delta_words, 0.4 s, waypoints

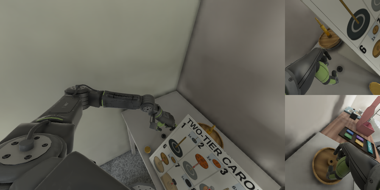R 521 609 -49, 23 96 14, 52 1 -85, 26, tips 17 19 106, 16 75 108, 6 44 74, -10 40 66, -21 39 59. L 126 571 301, -1 100 -8, -100 -1 -1, 26, tips 16 -19 106, 16 -75 108, 7 -44 74, -10 -40 66, -21 -39 59. Base. Camera 642, 0 70 71, 100 0 0

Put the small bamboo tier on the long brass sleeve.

R left 1 down 9 tipaway 0 close 1t500503500i500498500m500500499r500500500l500500500 L right 0 tipaway 0 open 1t500500500i500500500m500500500r500500499l500500500 B500500500
